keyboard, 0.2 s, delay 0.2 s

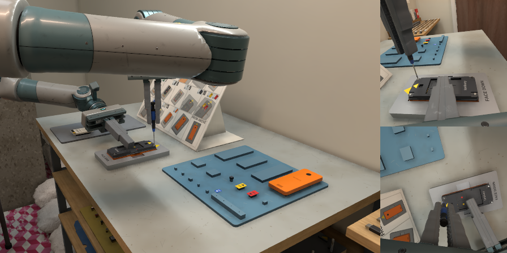R -104 292 904, 0 100 0, -99 0 -16, 12. L -175 363 892, 65 33 -68, -73 0 -69, 0. Base. Camera 402, 0 33 94, 100 0 0

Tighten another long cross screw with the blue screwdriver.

R> a1 r1 e6 x12
